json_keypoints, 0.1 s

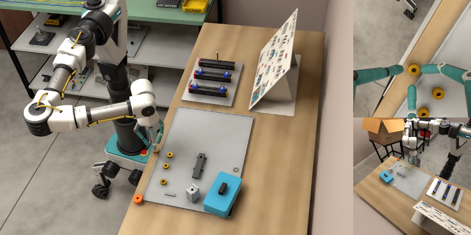R 366 -341 48, 0 0 -100, 99 15 0, 33, tips 0 -23 199, 20 12 200, -20 11 200. Base. Camera 1021 -1274 1375, -34 60 -72, 91 40 -9
{"arm": {"points": [365.6, -340.6, 168.5, 339.3, -344.6, 48.4, 392.2, -336.7, 48.5], "thumb": [0.0, -23.2, 199.4], "index": [20.2, 11.8, 199.9], "middle": [-19.9, 11.2, 199.9]}, "base": [0.0, 0.0, 0.000]}

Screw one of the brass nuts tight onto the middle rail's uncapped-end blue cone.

{"arm": {"points": [365.4, -340.8, 161.2, 339.1, -344.8, 41.2, 392.1, -337.0, 41.2], "thumb": [0.0, -23.9, 199.4], "index": [20.2, 11.9, 199.8], "middle": [-19.4, 11.0, 199.8]}, "base": [0.1, -0.1, 0.000]}
